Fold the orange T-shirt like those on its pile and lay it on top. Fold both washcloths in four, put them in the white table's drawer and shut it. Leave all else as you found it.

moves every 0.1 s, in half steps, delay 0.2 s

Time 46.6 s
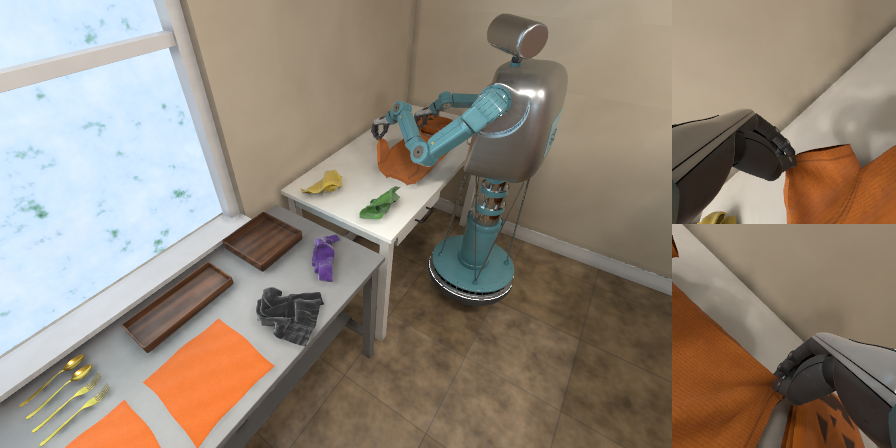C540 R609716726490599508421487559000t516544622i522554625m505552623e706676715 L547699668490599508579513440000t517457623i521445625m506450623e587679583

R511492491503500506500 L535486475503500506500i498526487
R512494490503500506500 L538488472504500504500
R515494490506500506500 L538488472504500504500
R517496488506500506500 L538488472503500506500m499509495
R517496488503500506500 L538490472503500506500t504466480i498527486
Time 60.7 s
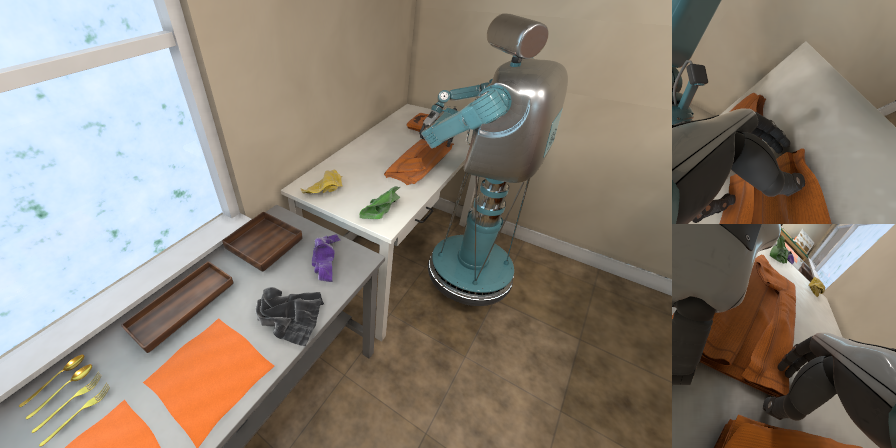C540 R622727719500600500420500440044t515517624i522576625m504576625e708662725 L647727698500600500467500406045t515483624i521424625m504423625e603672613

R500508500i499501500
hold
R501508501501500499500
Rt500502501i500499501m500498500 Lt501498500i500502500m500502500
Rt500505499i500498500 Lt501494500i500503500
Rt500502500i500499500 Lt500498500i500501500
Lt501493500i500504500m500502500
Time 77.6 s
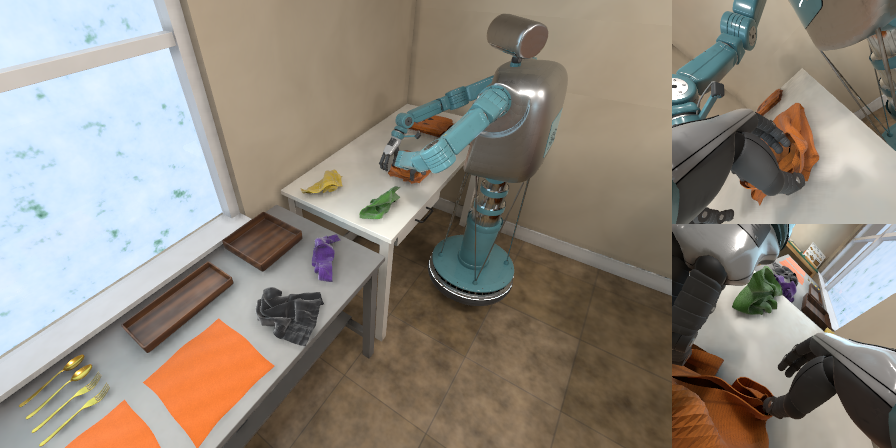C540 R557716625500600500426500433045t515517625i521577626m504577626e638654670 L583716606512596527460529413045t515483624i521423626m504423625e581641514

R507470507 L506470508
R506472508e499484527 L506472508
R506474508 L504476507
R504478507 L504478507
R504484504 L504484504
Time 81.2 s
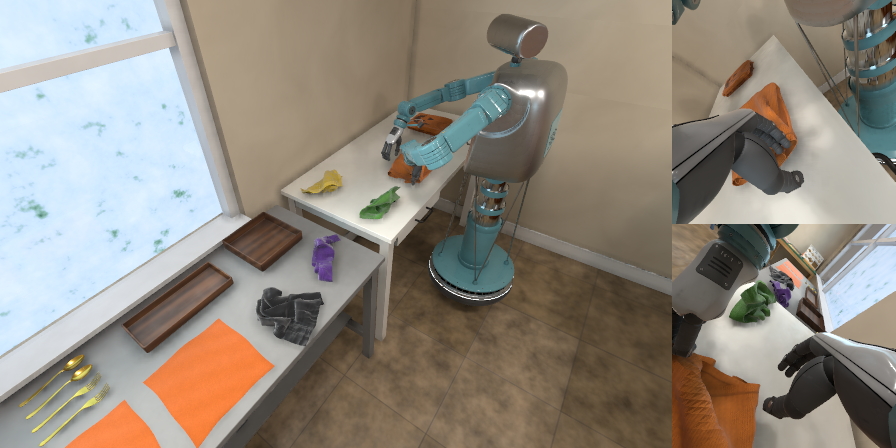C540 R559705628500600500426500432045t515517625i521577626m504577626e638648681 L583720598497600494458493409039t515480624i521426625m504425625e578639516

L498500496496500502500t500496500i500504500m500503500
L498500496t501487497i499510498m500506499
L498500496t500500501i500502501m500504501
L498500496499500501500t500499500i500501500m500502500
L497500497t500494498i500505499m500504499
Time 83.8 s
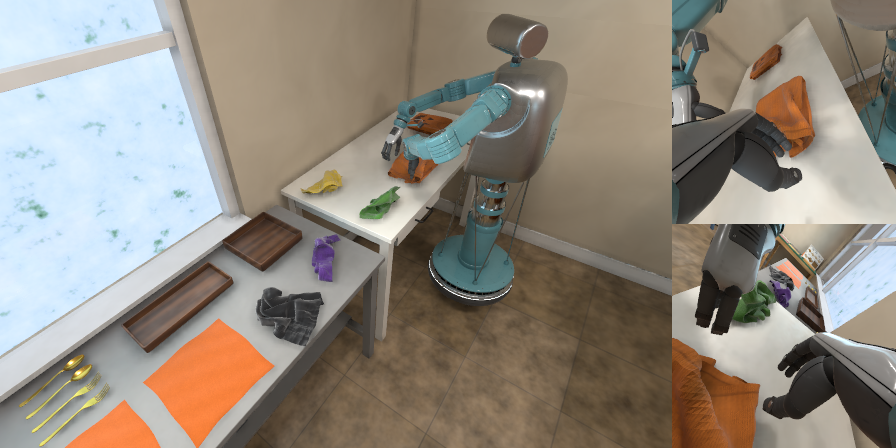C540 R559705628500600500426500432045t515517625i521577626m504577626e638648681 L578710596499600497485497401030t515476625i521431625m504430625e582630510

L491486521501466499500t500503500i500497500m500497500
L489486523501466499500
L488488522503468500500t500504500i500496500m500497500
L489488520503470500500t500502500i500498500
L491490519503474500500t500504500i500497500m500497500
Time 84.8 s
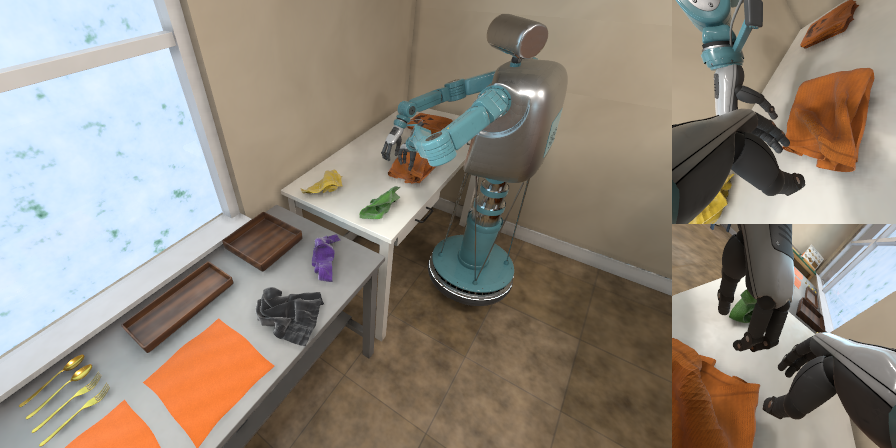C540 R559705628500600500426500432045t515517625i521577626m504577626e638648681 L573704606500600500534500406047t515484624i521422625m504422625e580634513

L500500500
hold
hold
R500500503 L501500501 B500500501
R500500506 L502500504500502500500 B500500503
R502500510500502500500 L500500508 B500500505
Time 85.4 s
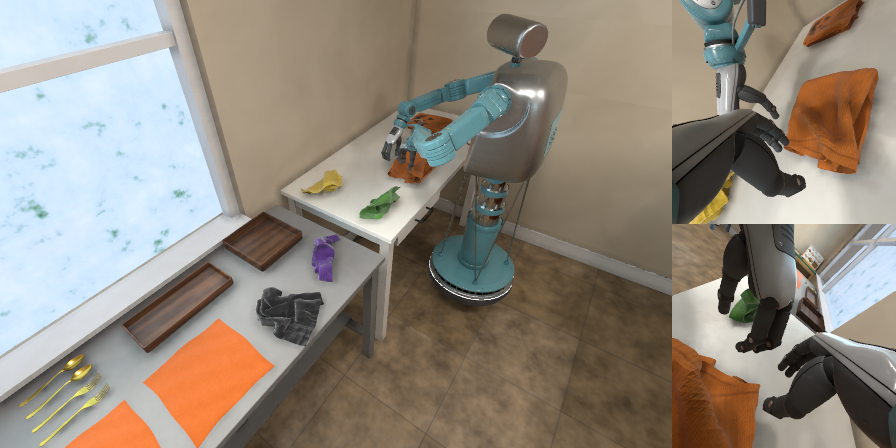C540 R559705628500600500426500432045t515517625i521577626m504577626e638648681 L573703606500600500536500407050t515485624i521421625m504420625e580634513

R503500511500504500500 L499500510500502500500 B500500506
R503500514500504500500 L499500513500504500500 B500500508
R503500517500504500500 L500500517500506500500 B500500510
R505500521500504500500 L500500520500506500500 B500500512
R505500524500506500500 L500500520500506500500 B500500514
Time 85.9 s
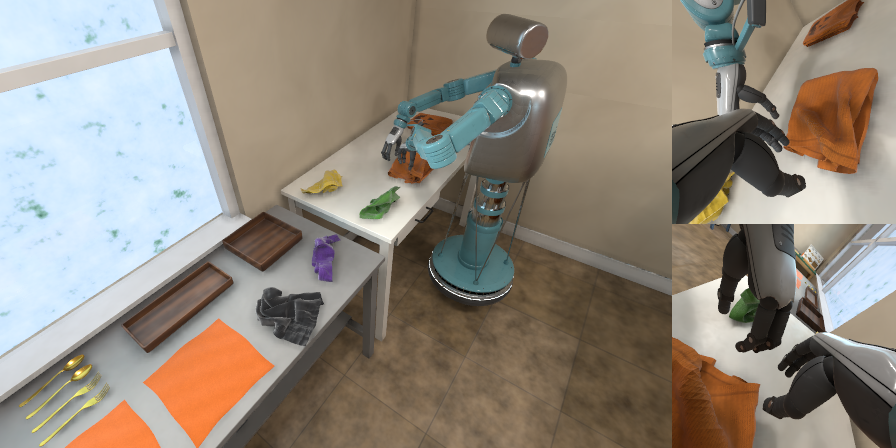C540 R559705628500600500426500433045t515517625i521577626m504577626e637649682 L573703606500600500536500407050t515485624i521421625m504420625e580636513

R505500527500506500500 L501500523500506500500 B500500515
R505500530500506500500 L501500525500506500500 B500500516
R506500531500508500500 L501500528500506500500 B500500518
R508500532500508500500 L501500528500508500500 B500500519
R508500535500508500500 L501500531500508500500 B500500520
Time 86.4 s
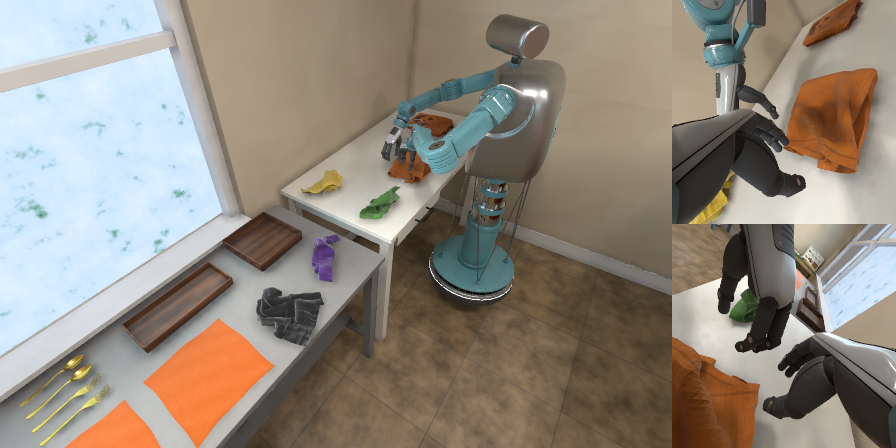C540 R559705629500600500426500432045t515517625i521577626m504577626e635649686 L573703606500600500536500407050t515485624i521421625m504420625e583641512

R507500537499508499500 L502500532500508500500 B500500521
R508500538500508500500 L501500534500508500500 B500500522
R508500538500510500500 L501500534500510500500 B500500522
R509500539500510500500 L501500534500510500500 B500500523
R508500541500510500500 L501500537501510501500e482510530 B500500523
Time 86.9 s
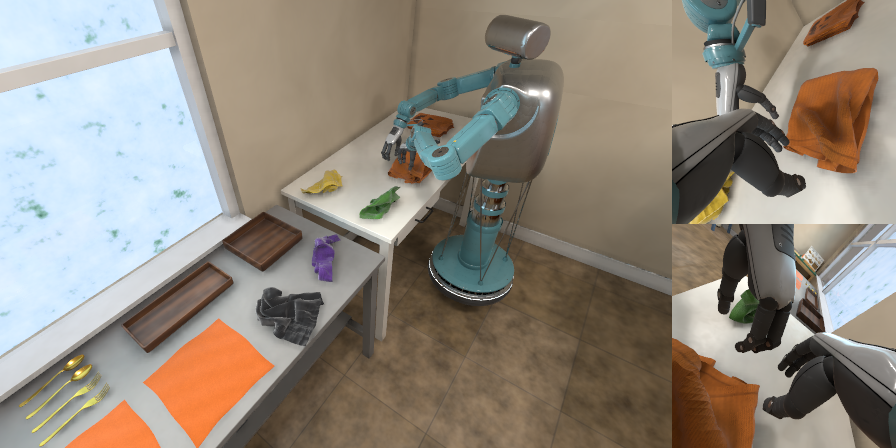C540 R559705628500600500427500432045t515517625i521577626m504577626e632650691 L573703606500600500536500407050t515485624i521421625m504420625e586646511

R508502541500510500500 L501500537501510501500 B500500523
R508502541500510500500 L501500537500510500500 B500500523
R509500539501508499500e514494535 L502502535500508500500 B500500524
R509498539501508499500e512492534 L499500535500508500500 B500500523
R509500539500510500500 L501500534500510500500 B500500522
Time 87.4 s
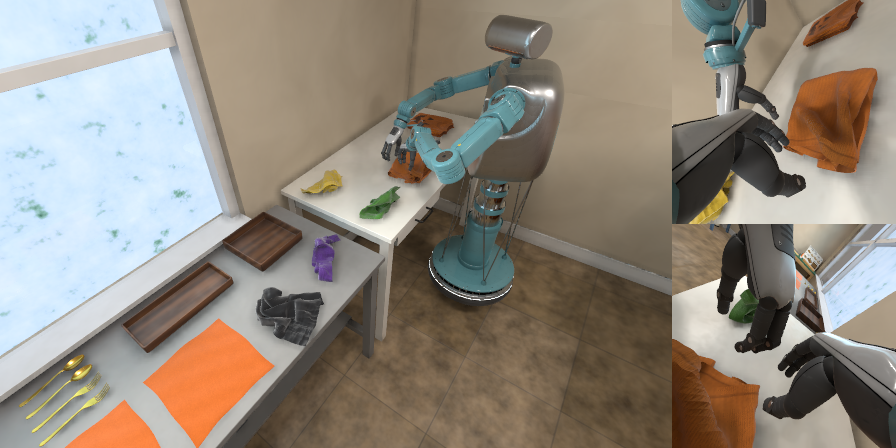C540 R559705628500600500426500432045t515517625i521577626m504577626e628650695 L573704605500600500536500407050t515485624i521421625m504420625e590650511

R507500539500510500500 L501500534500510500500 B500500522
R507500537499508499500 L502500532500508500500 B500500522
R506500534500508500500 L501500531500508500500 B500500520
R506500534500508500500 L499500530500508500500 B500500519
R508500532500508500500 L501500528500508500500 B500500518
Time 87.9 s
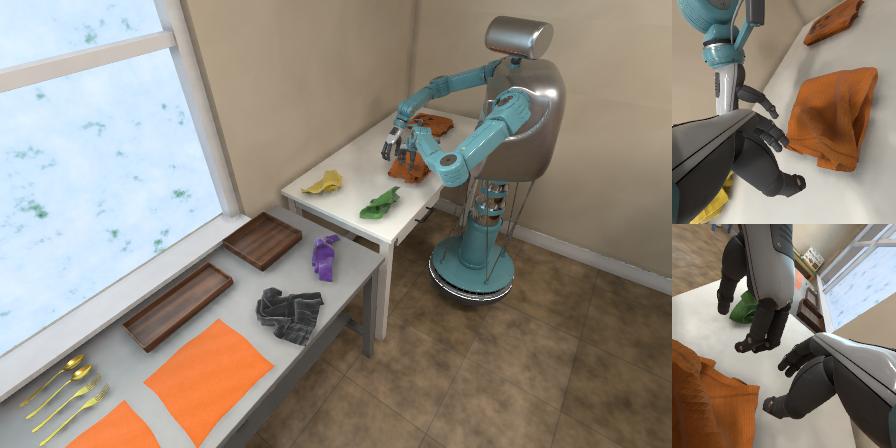C540 R559705628500600500427500432045t515517625i521577626m504577626e624650699 L573704605500600500536500407050t515485624i521421625m504420625e593653511

R506500528500506500500 L501498525500506500500 B500500517
R505500527500506500500 L501500523500506500500 B500500516
R505500524500506500500 L499500521500506500500 B500500514
R505500521500504500500 L500500520 B500500512
R503500520500504500500 L500500517500504500500 B500500511
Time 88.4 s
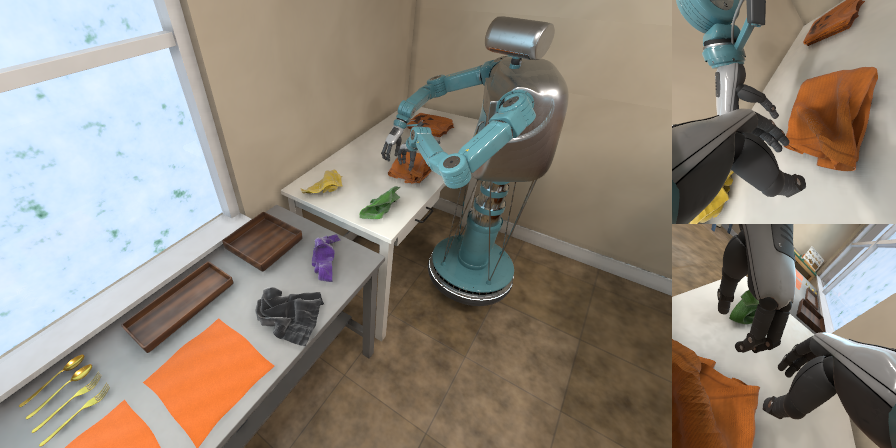C540 R559705627500600500427500432045t515517625i521577626m504577626e621650701 L573704605500600500536500407050t515485624i521421625m504420625e596655512

R502500516 L500500514 B500500509
R502500513500504500500 L500500511501504501500 B500500507
R503500508 L500500508 B500500505
R502500504 B500500503
R500500503
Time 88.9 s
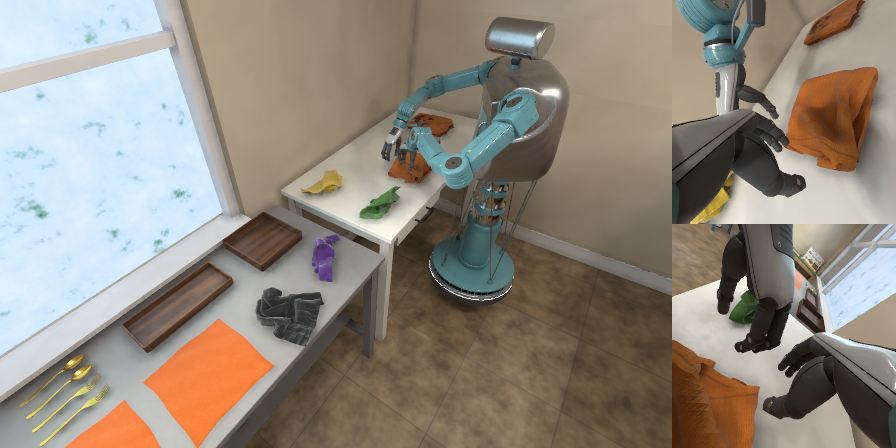C540 R559705627500600500427500432045t515517625i521577626m504577626e619650702 L573704605500600500536500407050t515485624i521421625m504420625e598656512

hold
hold
L500500500500498500500
Rt500499500i500501500m500501500 L500500500500494500500t500501500
R499500501500498500500 L501500501500488500500
R499500501500496500500t500498500i500501500m500501500 L504502501500482500500i500499500m500499500
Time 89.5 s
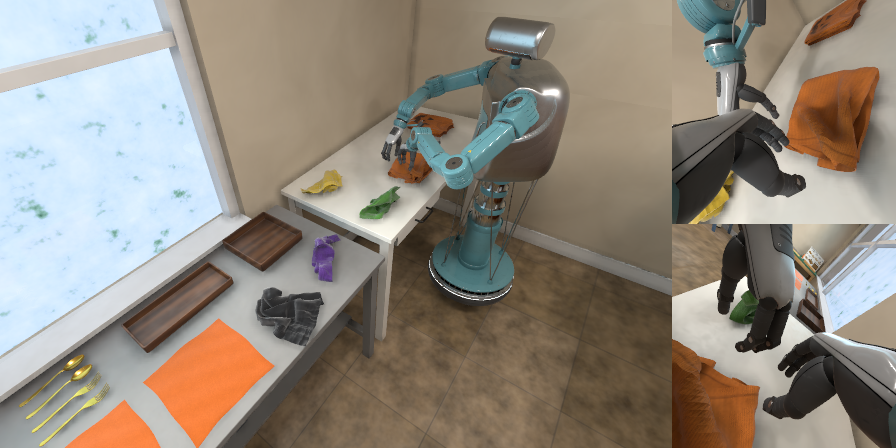C540 R559705628500600500427500432045t515517625i521577626m504577626e619650703 L573704605499600500538500407050t515485624i521421625m504420625e599656512

R499502501500496500500i500501500m500501500 L504502501500478500500
R499502501500496500500i500502500m500502500 L504502501500474500500t500501500
R499502501500496500500 L503502500500470500500
R499500501500494500500t500498500 L504504501500466500500i500499500
R499500501500494500500 L506504503500466500500
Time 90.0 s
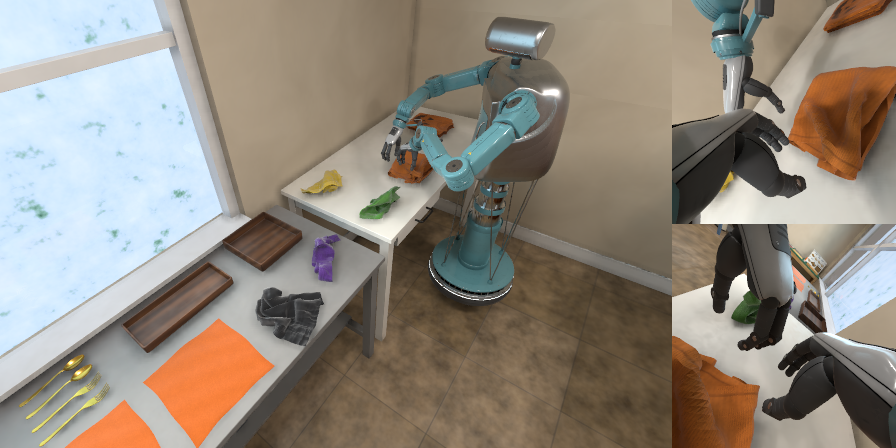C540 R559705628500600500429500429049t515515625i521579625m504579626e619650703 L574704605500600500555500416051t515486624i521420625m504420625e600659513

R499502501500494500500i500501500m500501500 L506504503500464500500t501501500m500499500
R499502501500494500500 L504502501500464500500
R497502500500494500500t501499500i500502500m500502500 L504502501500464500500t500501500
R497502500500494500500i500501500m500501500 L506504503500464500500
R499502501500494500500t500498500i500501500m500501500 L506506503500464500500t500501500i500499500
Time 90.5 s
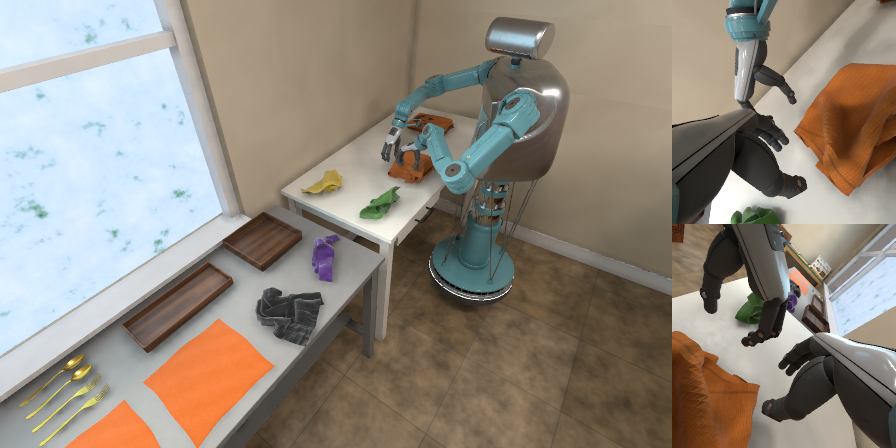C540 R558705628500600500433500426052t515513625i521580625m504580626e619650703 L575705606500600500579500439053t515487624i521419625m504419625e602665517

R499502501500494500500 L506504503500468500500
R500502500500494500500i500501500m500501500 L507504501499472499500m500499500e499512527
R501502499500494500500 L506504500499472499500
R501504499501494499500 L504504501500472500500
R501506499501494499500 L506506503500472500500
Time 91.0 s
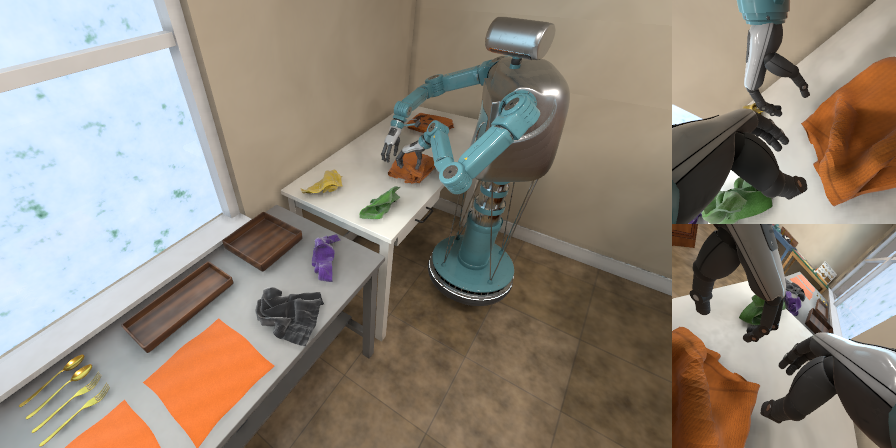C540 R558706628500600500437500422055t515512625i521581625m504582626e619649702 L577706606501600500594500465055t515488625i521418625m504418625e603671524

R501504499501494499500i500501500m500501500 L507506501499472499500t500501500i500499500
R501504499501494499500 L509506503500472497500
R501506499501494499500t500499500 L510506501500472497500m500499500
R501508499504494498500 L510508501500470497500
R503508497504492498500 L509508503500470497500t500501500
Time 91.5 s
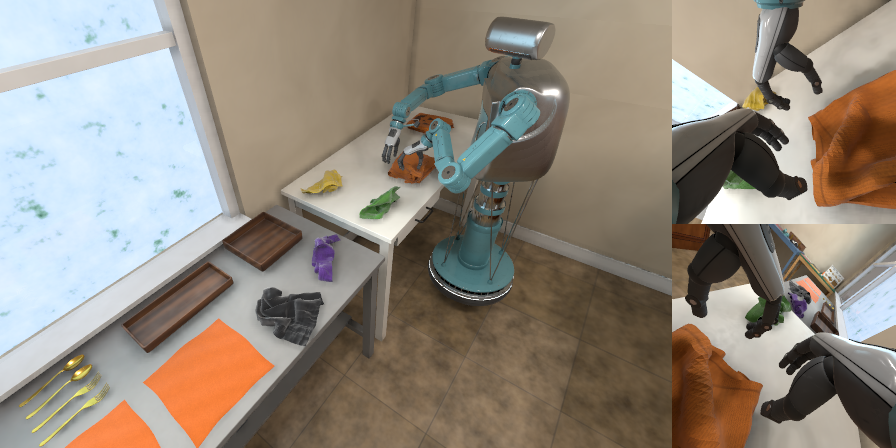C540 R558707628501600501442502419056t515512625i521582625m504583626e618650701 L579707606502600501600498491056t515489625i521418625m504418625e604675532

R503506497504492498500 L509508503500470494500e505510530
R503508497503494497500i500501500m500501500 L510506501500472494500i500499500e498504526
R503508497503494497500 L509506503501474496500e471476516
R504508496503494497500 L509508503500474497500e441444510
R501506496503494500500 L507506498500474497500e439436511
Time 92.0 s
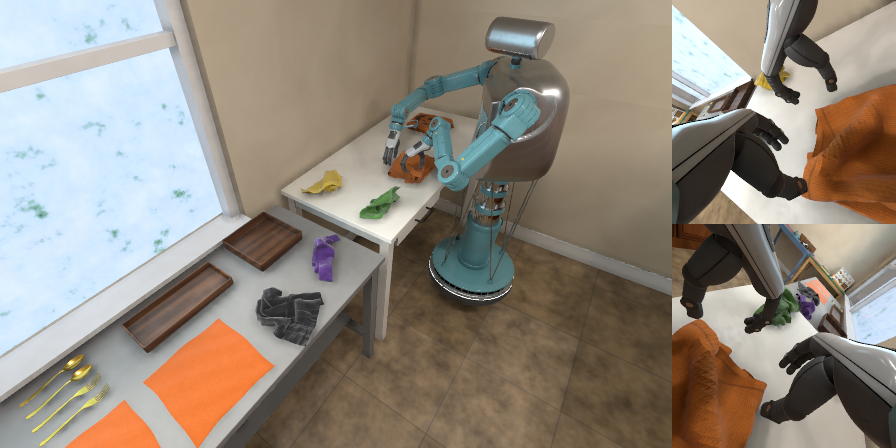C540 R559709628503600504447505415057t515511625i521583625m504583626e617650699 L581709607506600502598494519057t515489625i521417625m504417625e606679539

R503506497503494500500t500499500 L507506498501476496500t500501500m500499500e456448514
R503506497503494497500 L506506500501480496500e469462515
R503506497503496497500i500501500 L506504500500482497500i500499500e478470515
R501506499501496499500 L504504501500484497500e485480513
R501504499t500499500m500501500 L504502501500488497500e492486512
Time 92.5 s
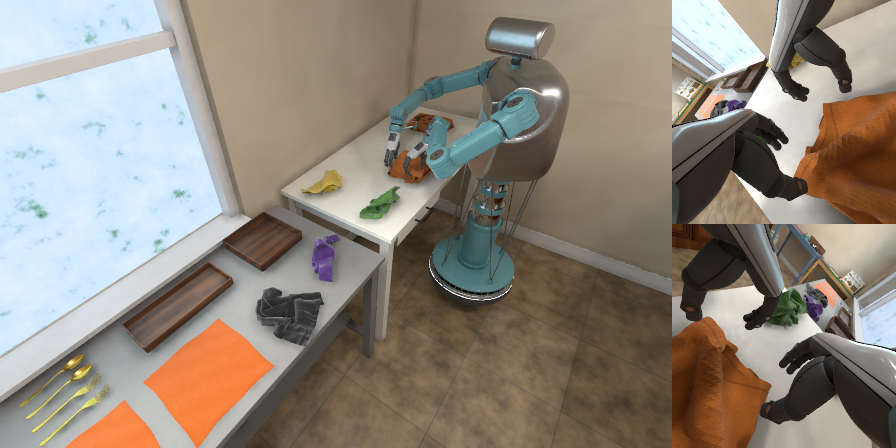C540 R560711627504600507452508412058t515510625i521583625m504583626e616650697 L583711607507600504592492539058t515490625i521417625m504417625e594666543

R501502499501498499500 L504502501500492497500
hold
L500502500500498500500e497496500
hold
R500500500 L500500500
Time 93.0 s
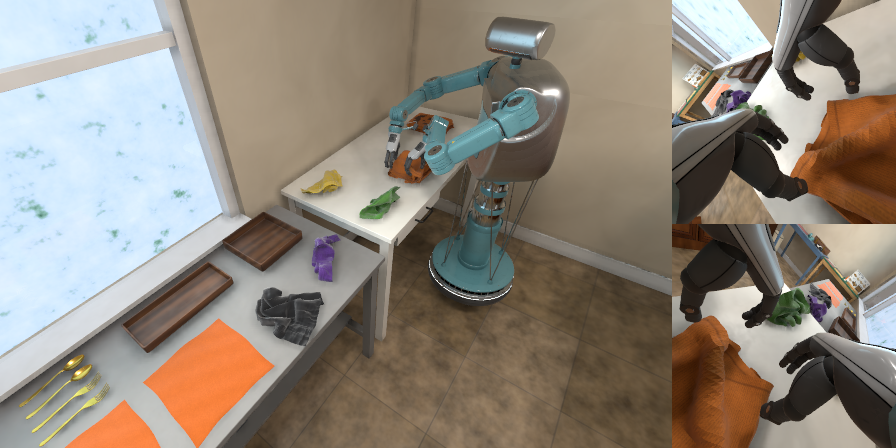C540 R560712626505600509454510412059t515510625i522584625m504584625e615650696 L584712607509600505588490547059t515490625i521416625m504416625e592663545

hold
R500502500
R500504500 L499504501
R500508500 L497510503e494492503
R500516500 L496516504e493488504
R500522500 L496520504e494492506
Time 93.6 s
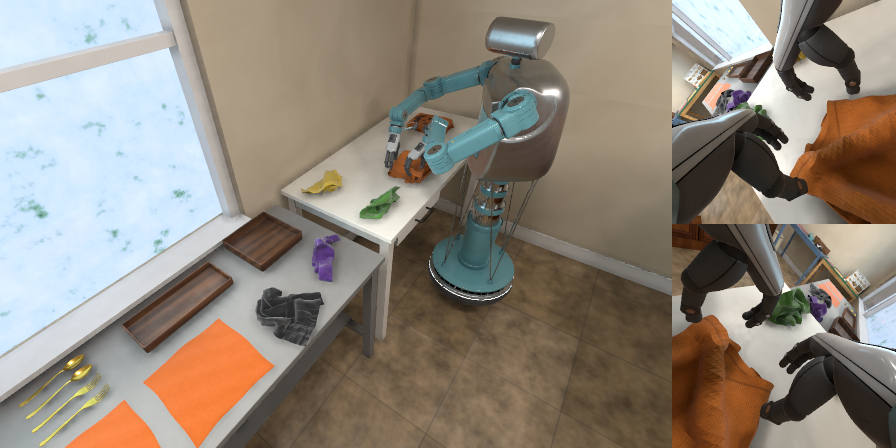C540 R560712627505600508454510412060t515510625i522584625m504584625e615650696 L584712607508600505588490547059t515490625i521416625m504416625e592662545

R501526501 L496524507e500500506
R503528500 L496526507
R500526500 L497524506
R500524500 L497524503
R501520501 L499522501
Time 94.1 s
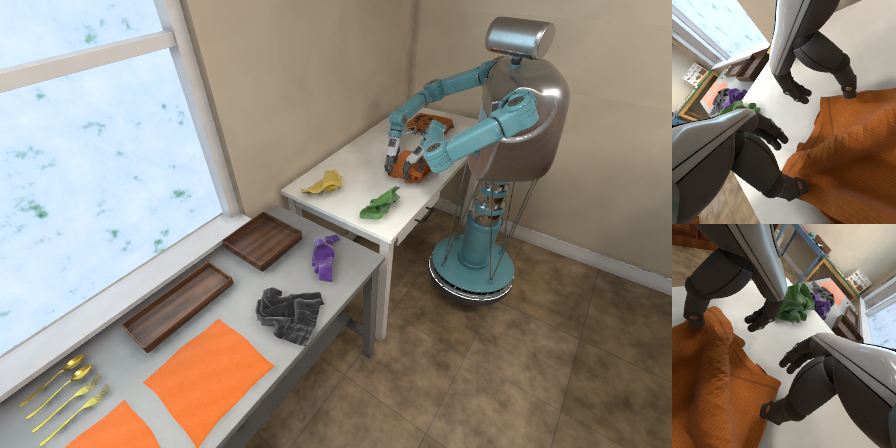C540 R560718626505600508454510412060t515510625i522584625m504584625e616653695 L583718609509600504588490547059t515490625i521416625m504416625e591661547

R501518501 L501520501
R499518501 L501518501
R500518500 L500518500
R501516501 L500516500
R501516501 L501514501
